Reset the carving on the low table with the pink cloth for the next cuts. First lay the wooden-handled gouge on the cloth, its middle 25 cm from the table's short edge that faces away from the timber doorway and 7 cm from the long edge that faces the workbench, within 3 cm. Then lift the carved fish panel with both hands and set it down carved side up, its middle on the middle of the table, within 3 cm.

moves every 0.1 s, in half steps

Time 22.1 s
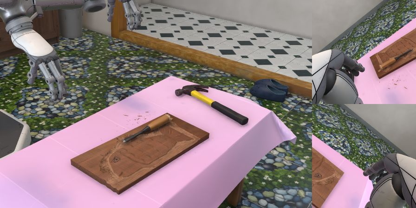C528 R433609474500600500578500438103t509490633i525612635m507613635r489613631e339568444 L471597585500600500422500563103t509510633i525388635m506387635r489387631e433596671

R497498501 L497498501
L503504490t501496501i500504501m500504500r500504500
L512516477500502500500t501493501i500507501m500507500r500507500
R498498499 L523532458t502490500i500510500m500510500r500510500
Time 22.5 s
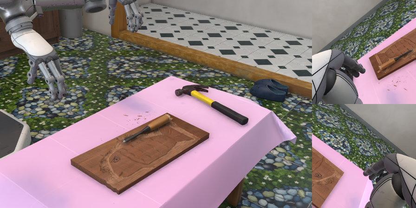C528 R433608474500600500578500438103t509490633i525612635m507613635r489613631e339568444 L473599581500600500423500563095t510505634i525394636m506393635r489392631e434597670

L533548441500504500500t502490500i500510500m500511500r500511500
L540558429t502490500i500510500m500511500r500511500
L545562424499504497500t502490500i500510500m500511500r500511500
L546562423499504497500t502490500i500510500m500511500r500511500
